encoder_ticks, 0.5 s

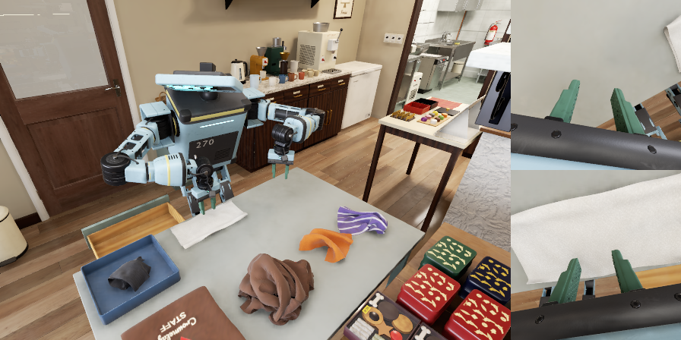R joints 110 45 -98 125 81 -82 71, 388 -169 877, -1 1 -100, 17 -99 -1, 44. L joints 111 42 -82 115 90 -96 32, 444 169 969, -1 0 -100, -65 -76 0, 44. Torso joints 425. Base. Camera 1312 -496 1649, -73 45 -51, 52 85 0
3295,2561,928,3472,2966,1118,2860,44,3310,2522,1113,3353,3072,953,2412,44,425,0,0,2048

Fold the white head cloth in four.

3246,2547,885,3427,2899,1170,2866,44,3310,2522,1112,3353,3072,954,2412,44,425,0,0,2048
